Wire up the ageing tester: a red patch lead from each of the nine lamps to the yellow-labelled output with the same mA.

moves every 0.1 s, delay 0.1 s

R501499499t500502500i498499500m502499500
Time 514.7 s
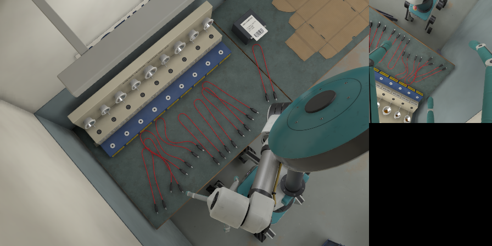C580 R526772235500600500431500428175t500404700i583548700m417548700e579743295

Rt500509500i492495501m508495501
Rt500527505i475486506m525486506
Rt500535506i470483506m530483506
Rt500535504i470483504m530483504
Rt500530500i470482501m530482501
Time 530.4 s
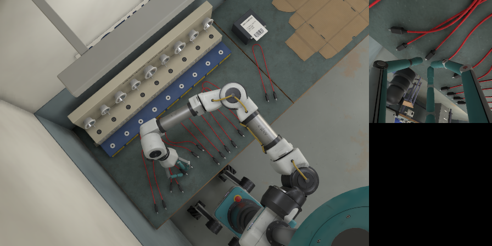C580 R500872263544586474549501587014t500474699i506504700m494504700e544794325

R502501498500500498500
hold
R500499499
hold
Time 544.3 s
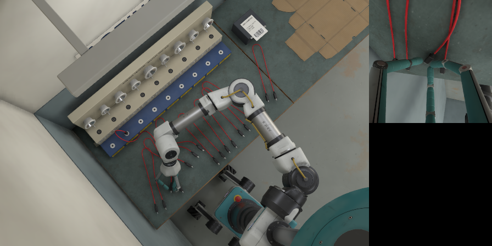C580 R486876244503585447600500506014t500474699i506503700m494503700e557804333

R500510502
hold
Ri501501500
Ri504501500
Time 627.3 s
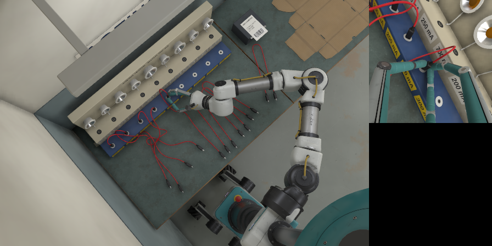C580 R482865349420553529521478595004t500485696i500505698m495503700e625806343

R500512500
R500512500t500540481
R500510500
R500505500
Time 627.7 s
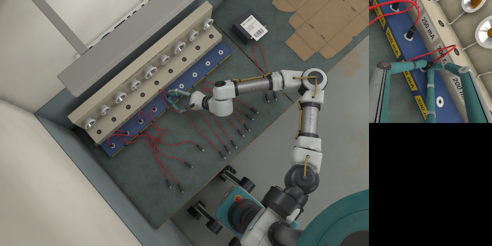C580 R482865348420552530521478595004t500486696i501505698m495503700e625806343

R500501499
R500498499500500499500
R500497498
R500497498500500500500
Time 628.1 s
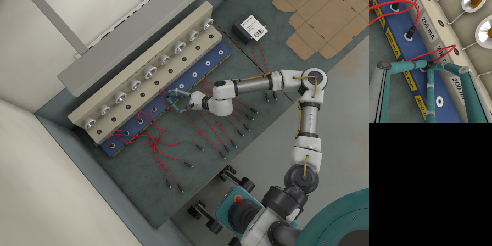C580 R482864349421553529521478595004t500485696i500505698m495503700e625806343

hold
Rt500537483i454469463m553470460
Rt500538482i453468462m554469459
Rt500540481i451467460m556468456
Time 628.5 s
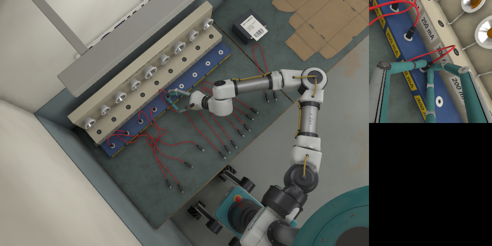C580 R482864349421553529521478595004t500485696i500504698m494503700e625806343

hold
hold
Rt500489500i506499501m500500499
Rt500484500
Rt500484500
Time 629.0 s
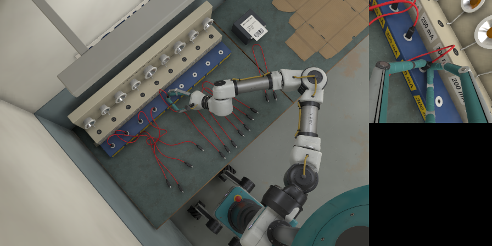C580 R482864349421553530521478595011t500477696i503504699m493503700e625806343

Rt500492501
Rt500504501i502497501m503499499
Rt500508500i503495500m504498498
Rt500507500i503494500m505498498
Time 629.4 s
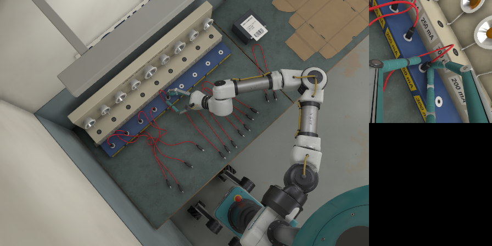C580 R482864349421553530521478595014t500474697i506504700m494504700e625806343

Ri502493499m505497498
Rt500502500i501493499m504497498
Ri500493499m503497499
hold
hold
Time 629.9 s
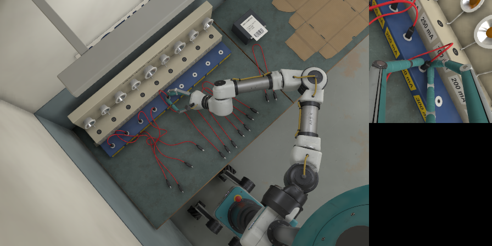C580 R482864349421553530521478595010t500478697i507502700m496502699e625806343

R509491494495501497500
R519482492491502493500
R528471490485502487500
R534466487482503481500i496504499m497501501
R538469481480505476500t500498501m497502501e505475500
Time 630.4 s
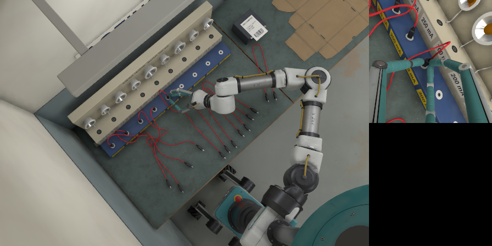C580 R489859347426563525522487597010t500478697i508497699m497501699e629800342

R543477473481508473500t500497502i498505500
R547489464484511471500t500497502
R550499459487514470500
R551507457489516469500t500499501
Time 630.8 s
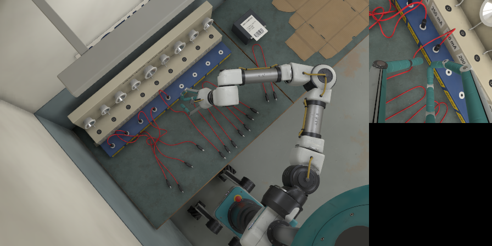C580 R504854337450585515529500596013t500474699i505504699m494503700e626794343

R551510458489517469500
R551512458487517469500e474492503
R552513459486517470500
R552514459484517471500
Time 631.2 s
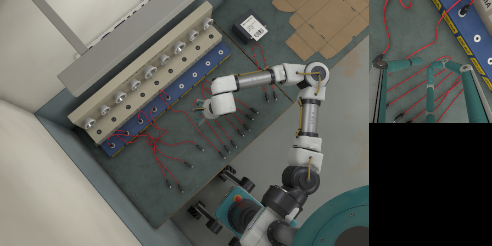C580 R522859323483598508546501589014t500474700i505504699m494503700e618791344

R552515460483517472500
R552517461482517473500
R552518462481517474500
R551522464481516476500e512518499
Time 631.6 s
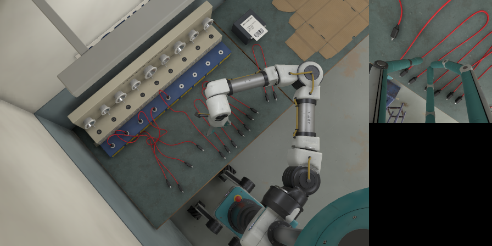C580 R541864308513598488563501578014t500474700i505504699m494503700e616795345

R547525466481515479500e517519498
R539524472484512483500
R530519478487510488500
R518511486492506493500
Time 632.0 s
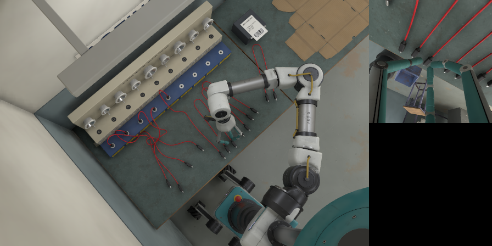C580 R557871296531588465575500566014t500474700i505504699m494503700e621800344

R509506493
hold
hold
hold
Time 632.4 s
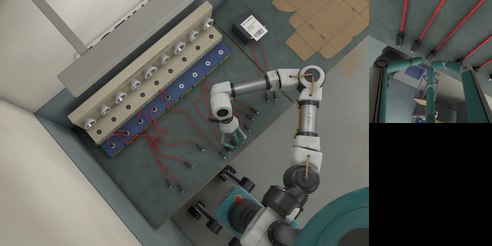C580 R561873293533585459577500563014t500474700i505504699m494503700e622801344

hold
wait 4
R497505503500499499500
R495510506500498499500
R495514507
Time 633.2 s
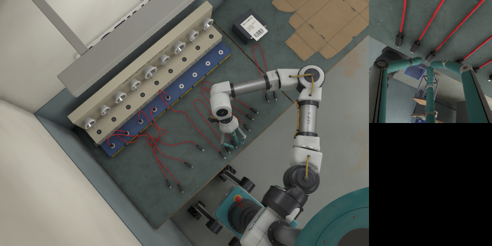C580 R560875295534585459577500564014t500474700i505504699m494503700e621802344

R497514504
R499509501
hold
R500501499i501499501
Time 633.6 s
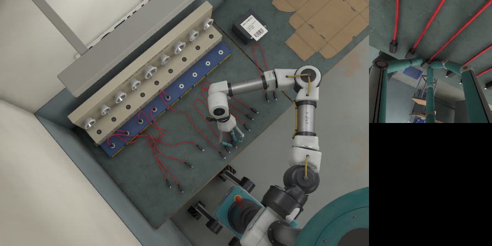C580 R559878296535585460576500565013t500474700i504504699m493503700e620803344

Ri503499502
Ri504499502
Ri506499503
Rt500505500i499498501m505498500
hold
Rt500505500i499498500
Rt500505500
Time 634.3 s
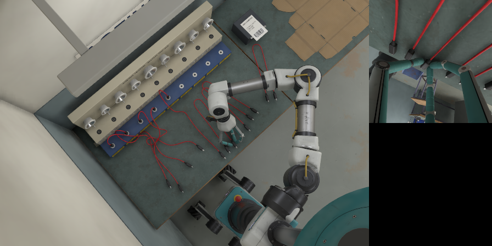C580 R559878296535585460576500565009t500478700i503503700m493502701e620803344

Rt500509497i489493495m515493493
Rt500526489i469481481m536481479
R501495498501500501500t500541480i452471463m553471461
R501485499504500504500t500541480i451471462m553471460
R497475508508498508500t500531487i459475472m546475469
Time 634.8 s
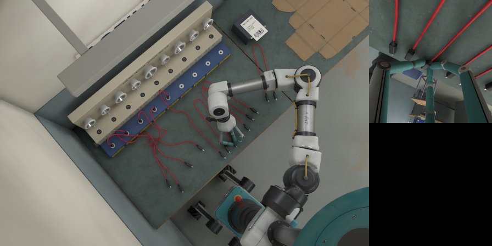C580 R559878296534585460576500565004t500483697i500503698m495502700e621803344

R491472524513495512500t500528489i463476475m543477472
R484472542517491516500
R479472557519489519500e521480496
R476472566520487522500
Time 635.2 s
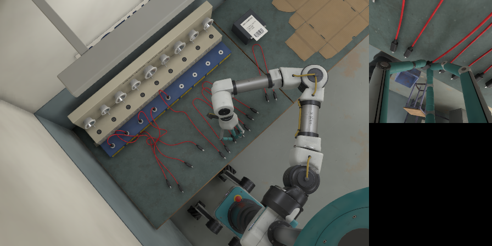C580 R555870306524594475572500569005t500484697i500504698m494502700e626797343

R475472569521487523500
R473474567521487525500t500532486i459473470m548474467
R470476563520487526500t500530488i461474473m546475470
R465480555519486527500t500534485i456471468m550472464
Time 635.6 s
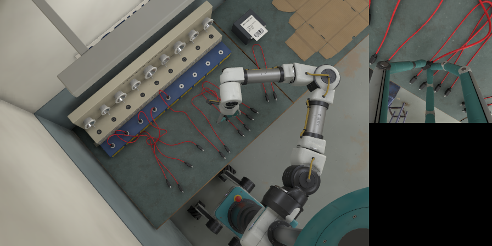C580 R546863330500600499561501579004t500484697i500503698m494502700e635794341

R460483546518486528500t500528489i463475475m543476472
R455486538517486529500t500532487i459473471m548474467
R453489533516486529500t500537484i455470466m553472462
R451491530515486530500t500541481i451468460m557469456
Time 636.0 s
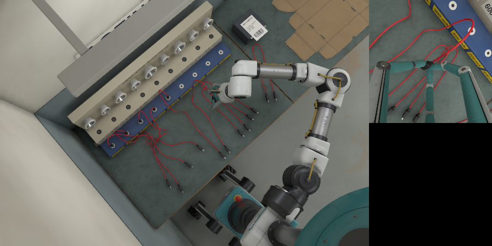C580 R531857347468593516547501588005t500483697i500503698m494501700e643795338

R449493529513487531500
R449499527512489531500
R449508523511493531500e502508499
R455514517510496527500e495508502
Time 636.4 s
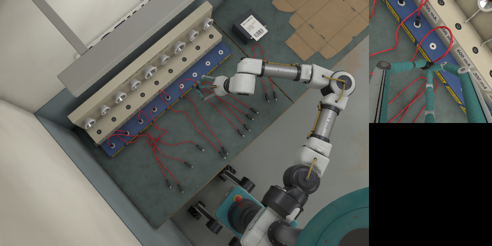C580 R512855358437574523534500594005t500484697i498503697m493501701e646798336

R463516511507498523500e493510503
R474512505505499516500e493510503
Re495506502
R494503499501500504500t500534485i459472469m551473464
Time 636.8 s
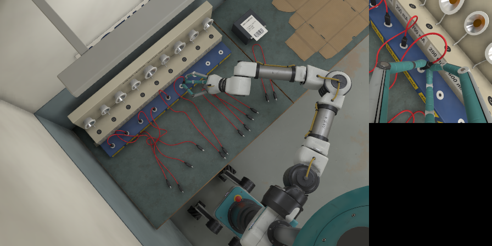C580 R499858363421555527532500595005t500484697i498503697m493501701e644800337

Rt500528490i466476477m545477472
Rt500528489i466476476
hold
hold
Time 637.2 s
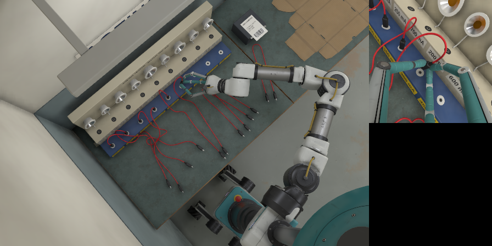C580 R498859363420553527532500595006t500483697i498503698m493501701e644801337

hold
R500498497
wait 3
R500499497502500499500
R500499497503500498500
R499499497504500498500
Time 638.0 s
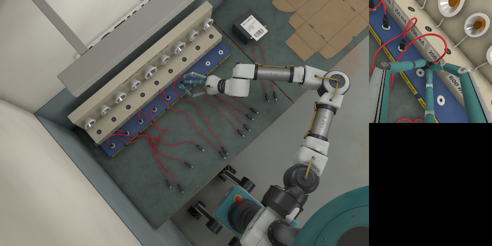C580 R498859363420553527532499595006t500483697i498503698m493501701e643800337

R499500497505500497500
R499500497505500497500
R500500497505500497500
R500499497505500497500
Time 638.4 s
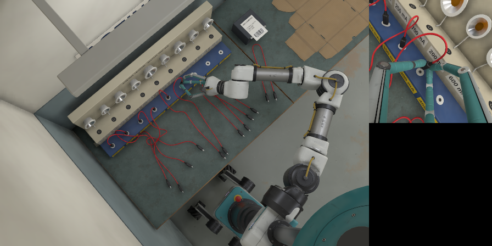C580 R498859363422555530532493595006t500483697i498503698m493501701e642800338

R500499497505500497500
R499499497505500497500
R499499497505500497500
R499499497505500497500
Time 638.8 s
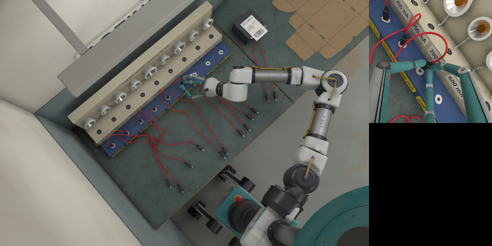C580 R498859363424555533531487594006t500483697i498503698m493501701e641800338

R500500497506500497500
R500500497506500497500
R500500497505500497500
R499500497505500497500
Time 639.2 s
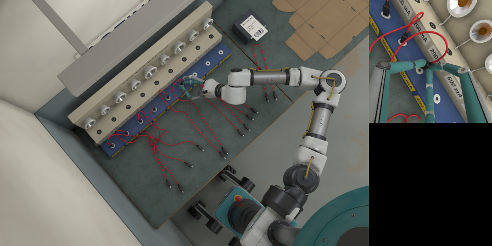C580 R498860363425556536531480593006t500483697i498503698m493501701e640800339

R499500497505500497500
R499500497505500497500
R500500497505501497500
R500501498504501497500
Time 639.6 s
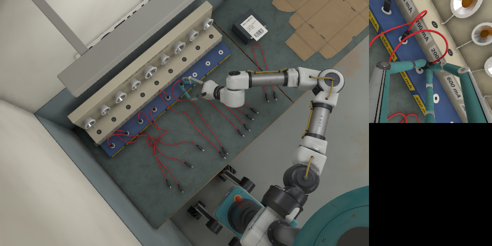C580 R498860362427556539530474592006t500483697i498503698m493501701e638801340

R500502498
R500504498
R500505498
R500506498502500500500
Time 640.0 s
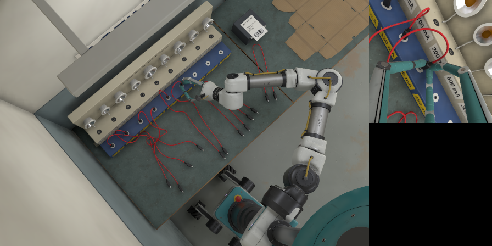C580 R498861362429557541530471591006t500483697i498503698m493501701e637801340

R500506498503500499500
R500508496503500499500
R500509497503500499500t500532486i461473471m549474466
R500508497502500499500t500537484i456470466m554472461
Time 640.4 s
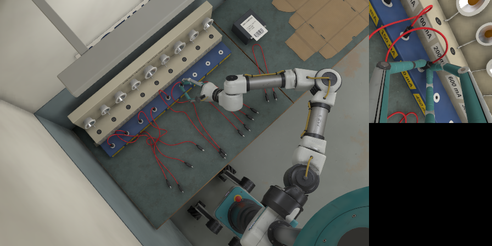C580 R498863362429556543530468590005t500484697i498504698m493502701e636802340

R501507498t500540481i452468460m557469455
hold
R500506499500500499500
Ri453467461
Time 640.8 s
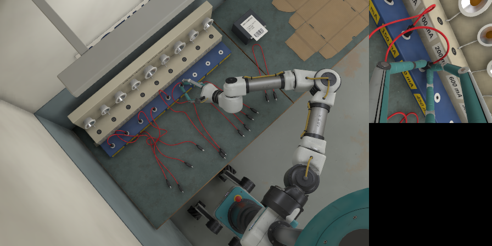C580 R498863362429555544530467590005t500485696i498504697m494502701e636802340

hold
R500506499499500499500
R500507500497500498500
R500508501496500498500
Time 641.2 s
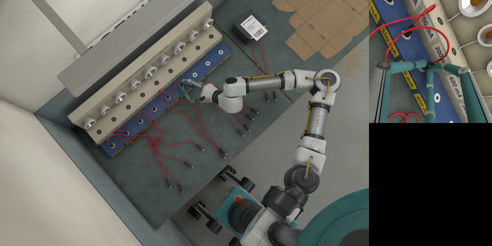C580 R498863362429555544529467590005t500485696i498504697m494502701e636802340

R500510501
R501512501497500498500
R501514500
R501515500
